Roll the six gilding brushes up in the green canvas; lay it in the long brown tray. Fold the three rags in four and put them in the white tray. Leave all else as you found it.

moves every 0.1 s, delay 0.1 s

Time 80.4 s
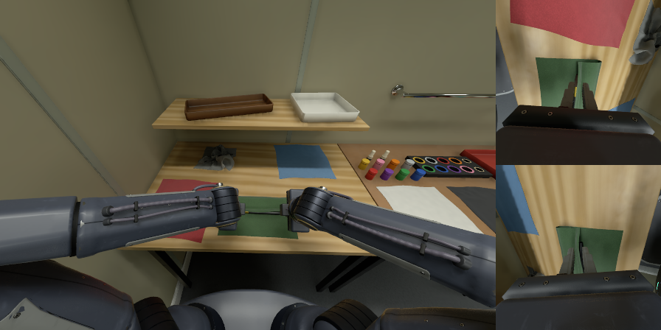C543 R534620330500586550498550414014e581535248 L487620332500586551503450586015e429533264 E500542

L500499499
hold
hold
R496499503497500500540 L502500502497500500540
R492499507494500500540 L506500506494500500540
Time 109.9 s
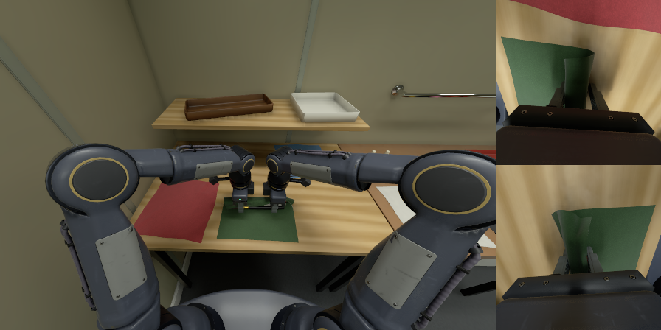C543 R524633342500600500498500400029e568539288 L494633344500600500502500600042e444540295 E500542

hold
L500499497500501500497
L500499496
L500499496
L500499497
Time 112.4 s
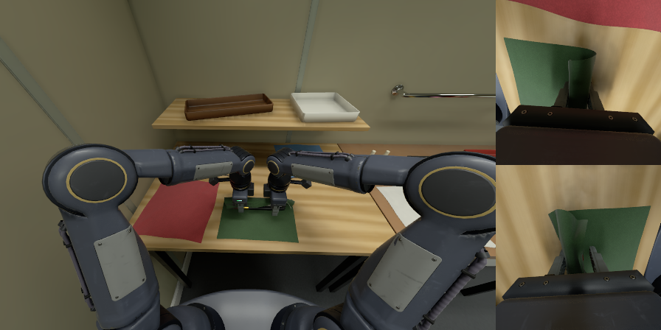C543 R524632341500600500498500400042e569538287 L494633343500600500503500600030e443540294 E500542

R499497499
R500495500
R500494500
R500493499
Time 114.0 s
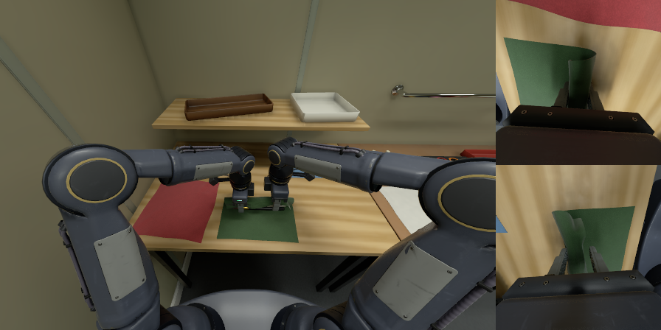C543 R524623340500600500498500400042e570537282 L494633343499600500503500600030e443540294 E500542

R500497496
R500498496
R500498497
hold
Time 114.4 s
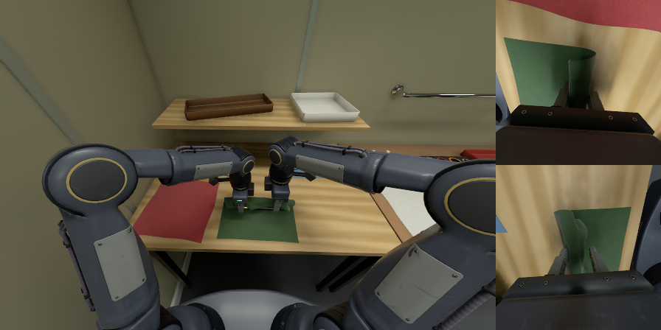C543 R524622339500600500498500400042e570536281 L494633343499600500503500600030e443540294 E500542

R499499499
hold
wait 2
R501499497
R502499495
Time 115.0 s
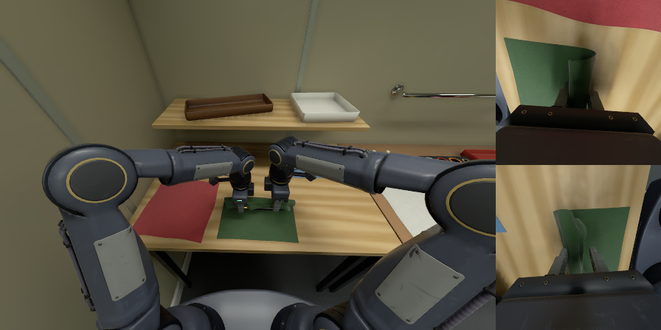C543 R524621338500600500498500400042e570536280 L494633343500600500503500600030e443540294 E500542

R502499492
R503499490
R503499489
R503499489
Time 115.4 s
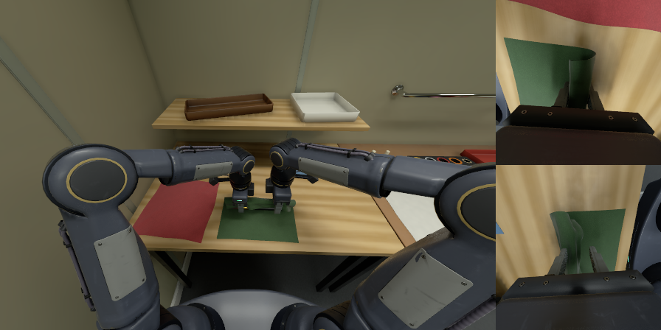C543 R525621335500600500498500400042e572536277 L494633343499600500503500600030e443540294 E500542

R503500490
R503500491
R503501492
R503503493
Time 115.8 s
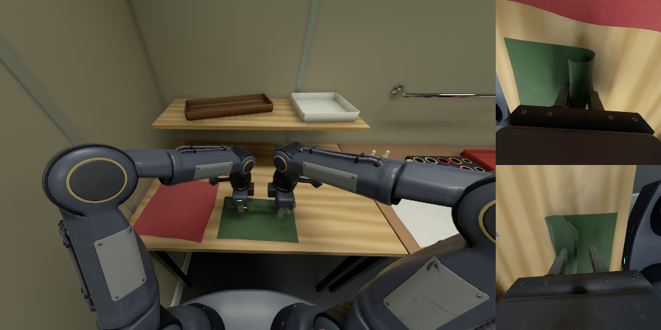C543 R527621332500600500498500400042e573535275 L494633343499600500503500600030e443540294 E500542

R503505494
R502507496
R501508498
R500510499
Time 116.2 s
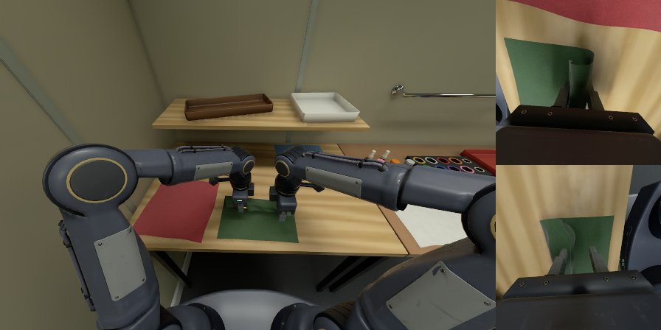C543 R528624330500600500498500400042e573535274 L494633343499600500503500600030e443540294 E500542

R500510499
R500509499
R500509499
R500508499
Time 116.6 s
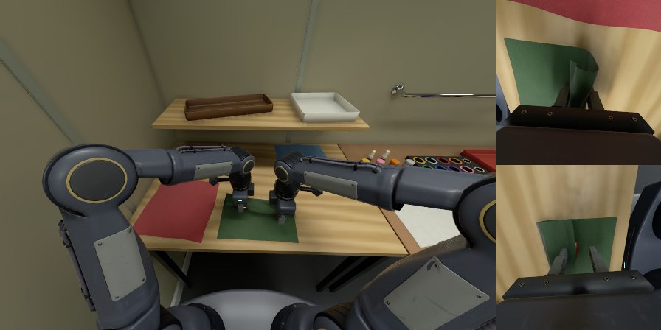C543 R528628329500600500498500400042e573535275 L494633343499600500503500600030e443540294 E500542

R500506499
R500503497
R501501491
R502498485
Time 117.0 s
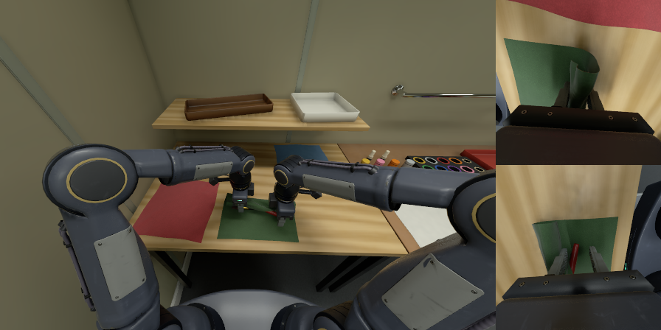C543 R528630329500600500498500400042e573535275 L494633343499600500503500600030e443540294 E500542

R502497482
R502497482
R501498483
R501499484
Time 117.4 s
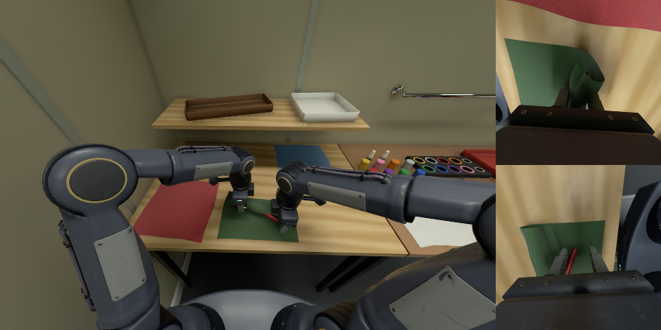C543 R529630322500600500498500400042e575534269 L494633343500600500503500600030e443540294 E500542

R501499487
R501499490
R500500492
R500500495
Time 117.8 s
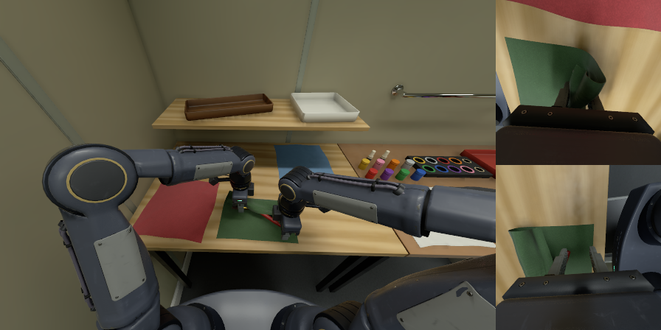C543 R529629317500600500498500400042e576534265 L494633343500600500503500600030e443540294 E500542

hold
hold
hold
R499496498
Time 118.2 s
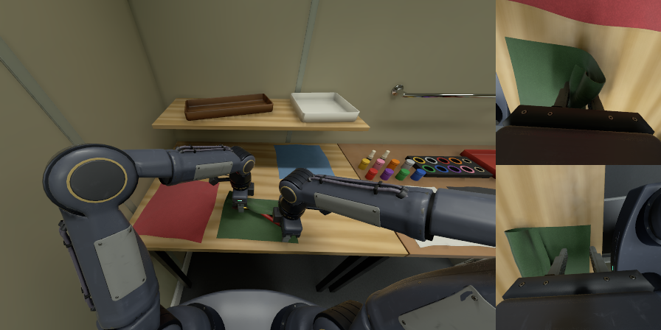C543 R529630316500600500498500400042e576534265 L494633343499600500503500600030e443540294 E500542

R499492498
R500488498
R500485499
R500484500
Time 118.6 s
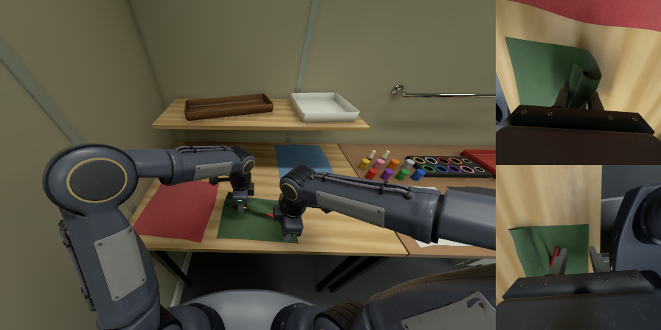C543 R529625316500600500498500400042e577534262 L494633343499600500503500600029e443540294 E500542

R499485500
R499490500
hold
hold
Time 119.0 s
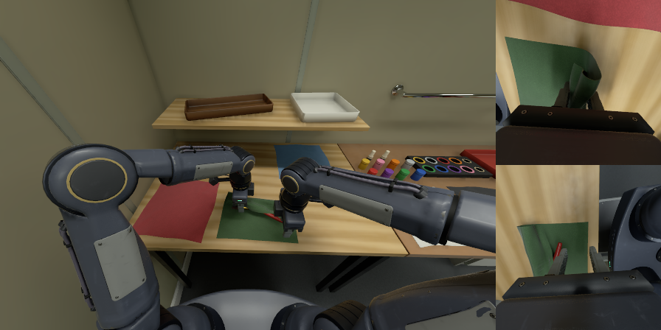C543 R529621316500600500498500400042e577534261 L494633343500600500503500600029e443540294 E500542

hold
R498492509500500500540
R495485519500500500540
R493486525500500500540
R493492526500500500540
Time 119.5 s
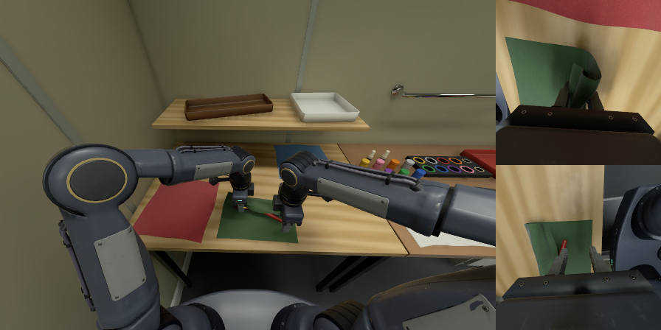C543 R528618320500600500498500400044e576534264 L494633343499600500503500600029e443540294 E500542

R493496525500500500540
R494499522501500500537
R495500518
R495500515
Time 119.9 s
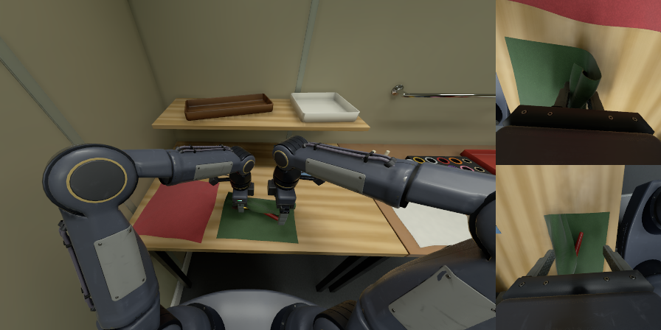C543 R525616332500600500498500400109e573535274 L494633343499600500503500600029e443540294 E500542

R496500510
R497500506
R499500502
hold
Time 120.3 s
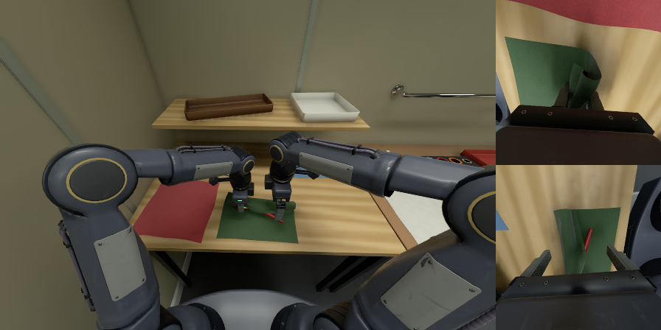C543 R524616336500600500498500400110e571535277 L494633343499600500503500600029e443540294 E500542

hold
hold
R501502499500500500497
R501506500
R502510501
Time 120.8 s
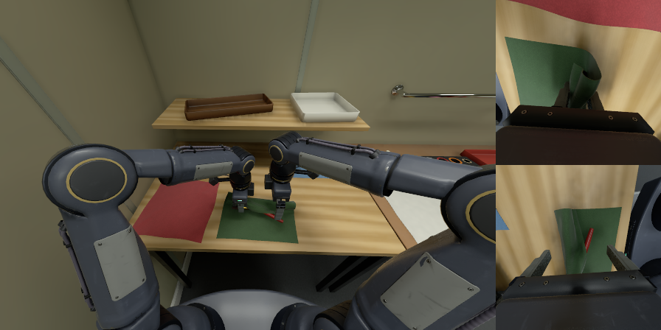C543 R524617336500600500498500400110e571536278 L494633343500600500503500600029e443540294 E500542

R503513501500500500497
R503514500
R502514500
R501514499
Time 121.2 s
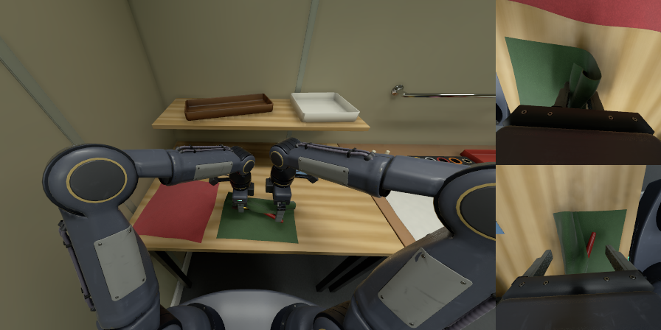C543 R525623337500600500498500400104e571536280 L494633343500600500503500600029e443540294 E500542

R500513499
R499512499
R500511499500500500497
R500510499
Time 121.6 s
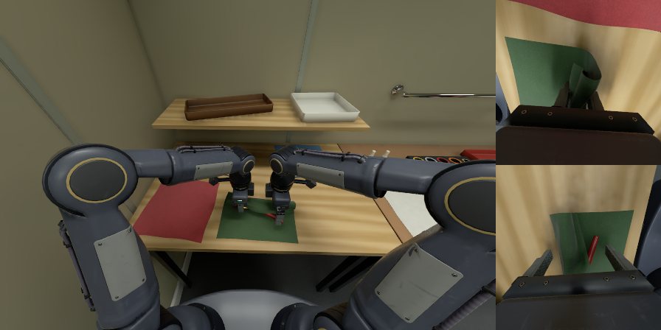C543 R525629336500600500498500400104e571537282 L494633343500600500503500600029e443540294 E500542

R500509499
R500507500
R500505500
hold
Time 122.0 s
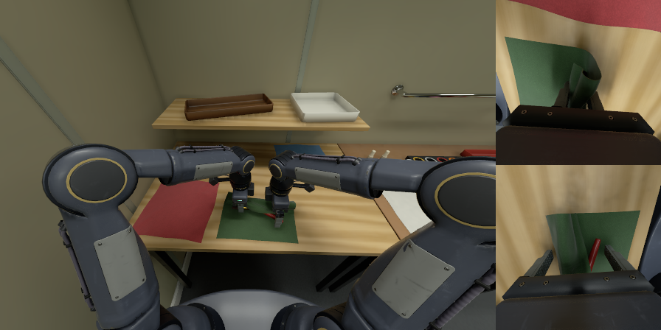C543 R525632337500600500498500400101e570537284 L494633343500600500503500600029e443540294 E500542

R499501499
hold
R500500499
hold
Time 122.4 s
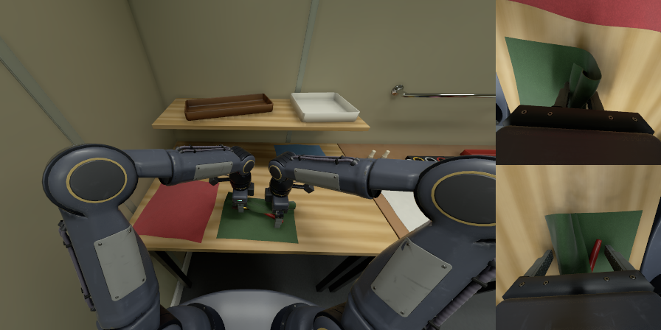C543 R525633337500600500498500400101e570537284 L494633343500600500503500600029e443540294 E500542

hold
R500499501500500500497
R499499503
R499500504
R500500505
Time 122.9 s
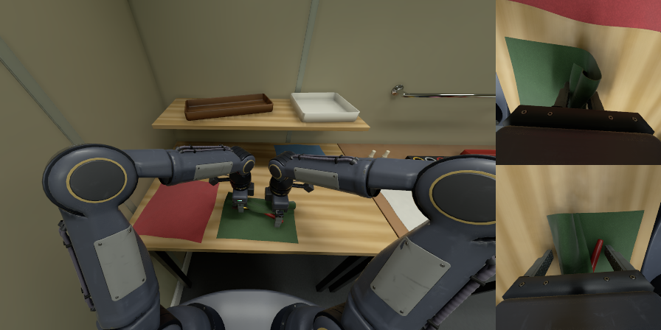C543 R525633338500600500498500400098e570538285 L494633343500600500503500600029e443540294 E500542

R500499504500500500497
R500499502
R500499500500500499497
hold
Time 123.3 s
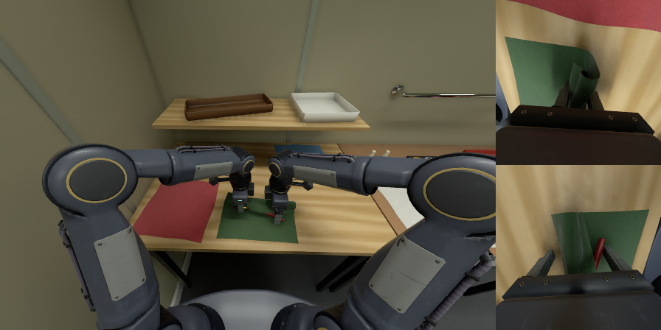C543 R525633339500600499498499400092e569538286 L494633343500600500503500600029e443540294 E500542

R500499499501500500497
hold
R500500500500500500497
hold
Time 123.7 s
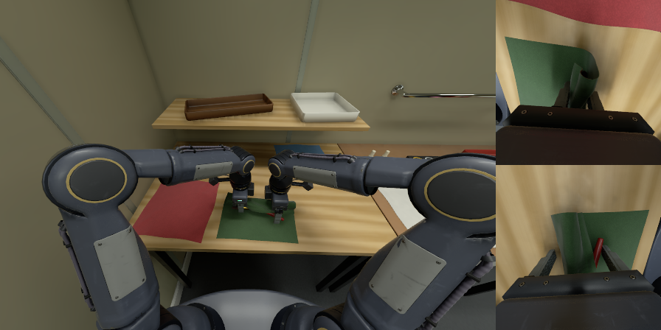C543 R525633339500600500498500400086e570538285 L494633343500600500503500600029e443540294 E500542

R499500499500500500497
L499500499500500500532
R500499499500500500497
R500499501
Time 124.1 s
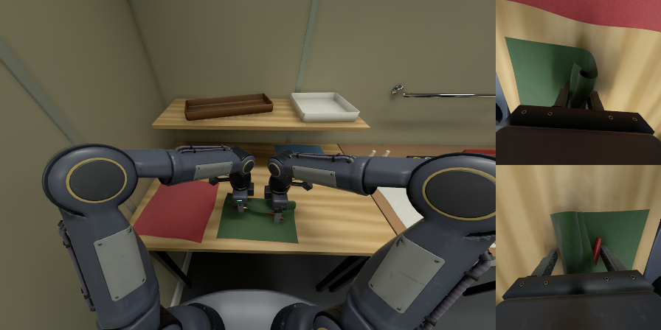C543 R525633339500600500498500400080e569538286 L494633343500600500503500600029e443540294 E500542

R500499501500500500497 L500499498
R500499501 L500499497
R500499501500500500497 L500499497
hold
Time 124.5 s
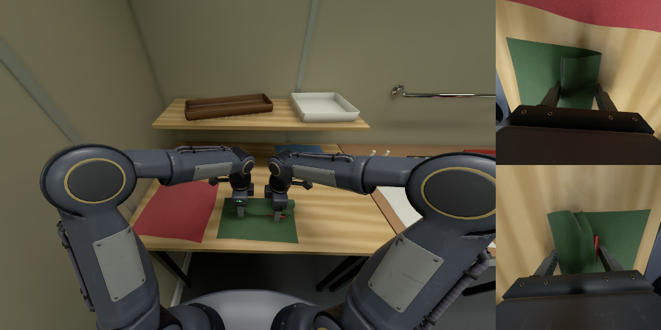C543 R525633340500600500498500400074e569538286 L494633342500600500503500600061e443540294 E500542

hold
hold
hold
hold
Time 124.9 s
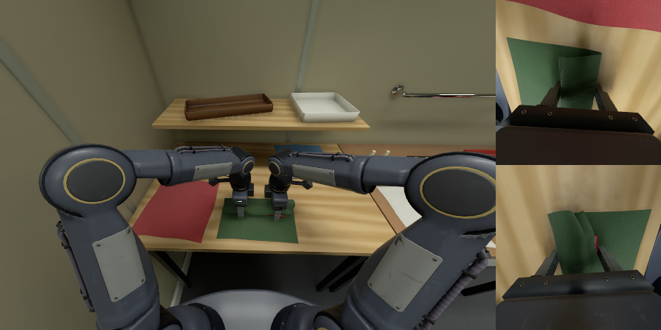C543 R525633340500600500498500400074e569538286 L494633342500600500503500600061e443540294 E500542

R500499502501500500497 L500499500501500500497
R500499504 L500499501501500500496
R500500504 L500500502500500500509
R500500502 L500500502
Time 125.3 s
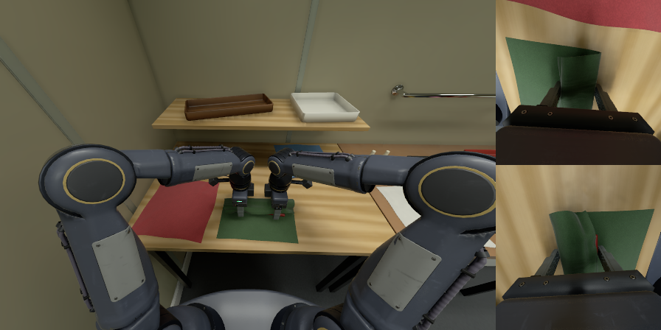C543 R525633342500600500498500400072e569539287 L494633343499600500503500600058e443540294 E500542

R500500501500500500497
R500499500500500500497
R500499499500500500497
R499499499500500500497
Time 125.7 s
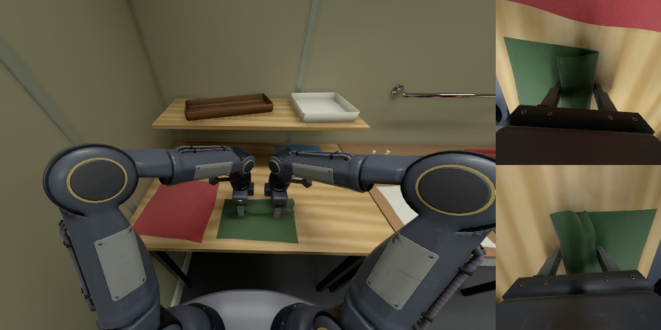C543 R525633342500600500498500400066e569539287 L494633343499600500503500600060e443540294 E500542

hold
R500500499500500500497
hold
R500499499
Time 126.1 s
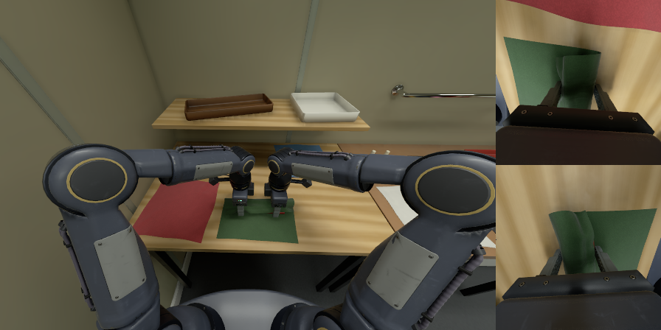C543 R525633342500600500498500400062e569539288 L494633343499600500503500600061e443540294 E500542

hold
hold
R500499502500500500497 L500499501500500500497
R500500503 L500499503
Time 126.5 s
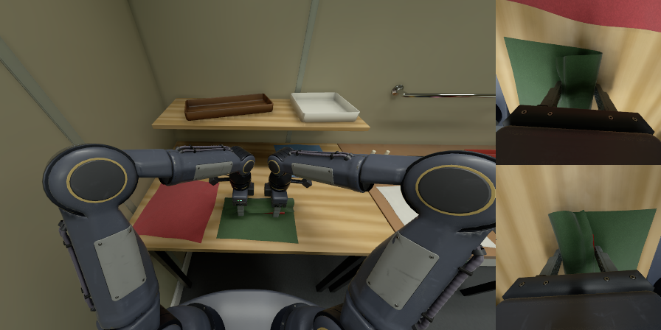C543 R525633342500600500498500400059e569539288 L494633343499600500503500600061e443540294 E500542

R500500503500500500497 L499500503
R500499502
R500499501500500500497 L500499500
L500499500500500500497
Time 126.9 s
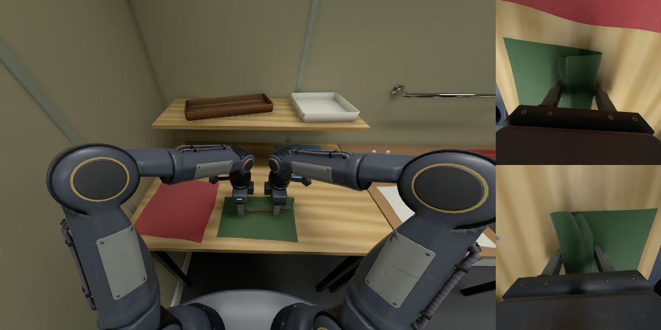C543 R525633344500600500498500400057e569539289 L494633344499600500503500600059e444541295 E500542

hold
L500500499500500500497
hold
hold
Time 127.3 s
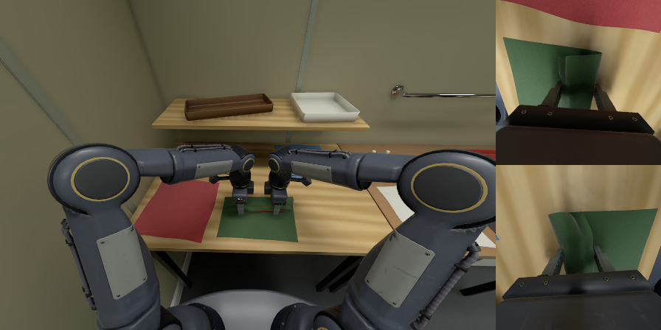C543 R525633344500600500498500400057e569539289 L494633344499600500503500600059e444541295 E500542

R499499500500500500497
R499499501 L500499500
R499499502 L500499502
R500499502501500500497
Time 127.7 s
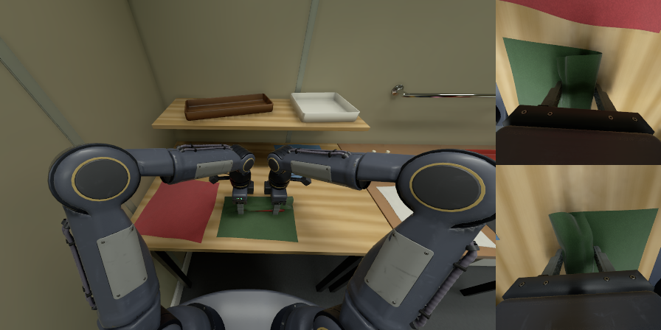C543 R525633344500600500498500400057e568539289 L494633345499600500503500600059e444541295 E500542

R500500501501500500497 L500500501500500499497
R500499500500500500497
L500499500
R500499500500500500497
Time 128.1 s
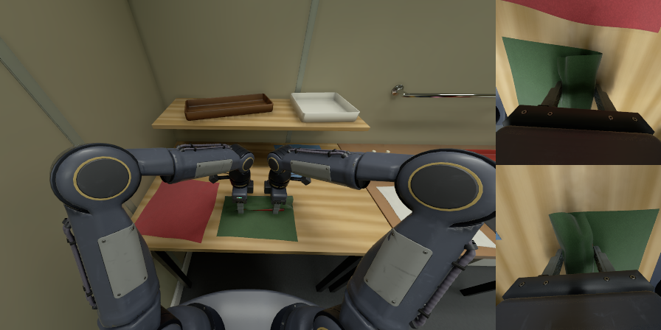C543 R525633345500600500498500400056e568539289 L494633345500600499502501600059e444541295 E500542

hold
hold
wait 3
R499500499500500500491 L500499499501500500491
R499500499501500500500
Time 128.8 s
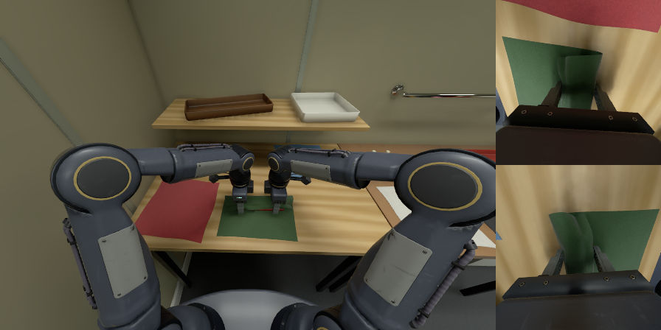C543 R525633345500600500498500400056e568539289 L494633345500600500502500600059e444541295 E500542

R500499500 L500499500501500500500
R500499501502500500500 L500499500501500500500
L500500500502500500500
R499499500 L500500500502500500491
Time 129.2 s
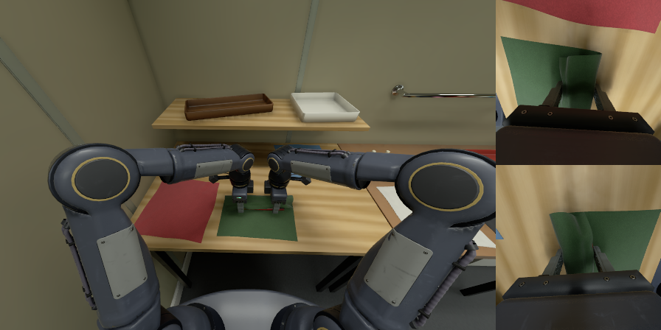C543 R525633345500600502498502400056e568539289 L494633346500600502502498600057e444541295 E500542

R499499500501500500500
R499499499501500500500 L500500499
hold
R499499499501500501500
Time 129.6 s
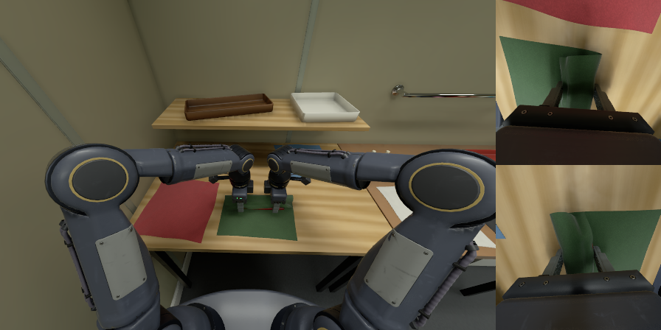C543 R525633346501600503498503400056e568539289 L494633346500600504502496600056e443540294 E500542

L501500498500500500500
hold
hold
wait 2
R499499498499500500512 L501500498498500500506
